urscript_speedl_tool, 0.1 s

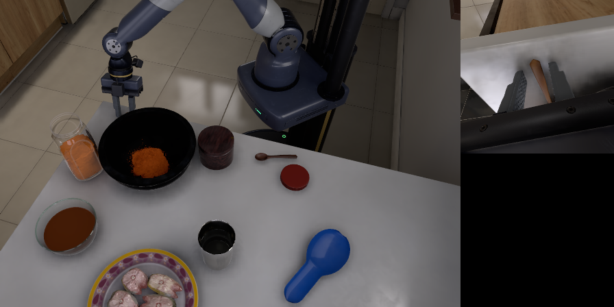R -312 893 806, -4 94 -34, 99 0 -13, 34. Camera 909, 1 81 59, 100 -2 0

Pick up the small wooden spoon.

speedl(in_tool([0.000, 0.000, 0.000, 0.00, 0.00, 0.00]), a=5)
rq_move(255)
